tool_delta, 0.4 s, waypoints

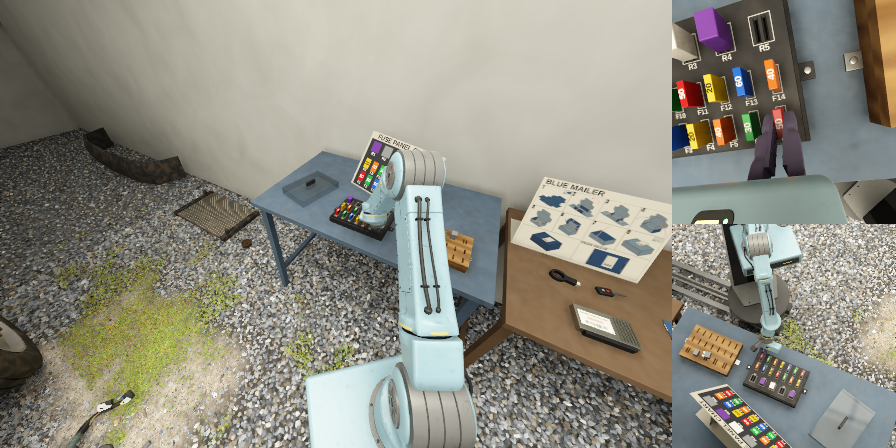R 189 654 695, 28 82 50, 87 0 -50, 7. Base. Head -12 43. Camera 714, 0 68 73, 100 0 0

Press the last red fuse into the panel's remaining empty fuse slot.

R487500518500500500493 B500500500 E501500
